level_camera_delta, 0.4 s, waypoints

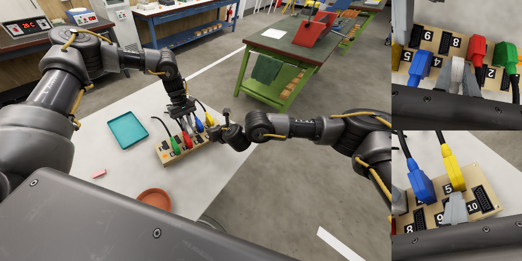R 81 516 418, -28 65 71, 93 1 36, 0. L -33 491 398, 26 86 -43, -86 0 -52, 19. Base. Head 17 52. Camera 573, 0 78 62, 100 0 0

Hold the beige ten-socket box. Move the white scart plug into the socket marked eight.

R502520499496499498500 L523485490499500500481 B500500500 E499500
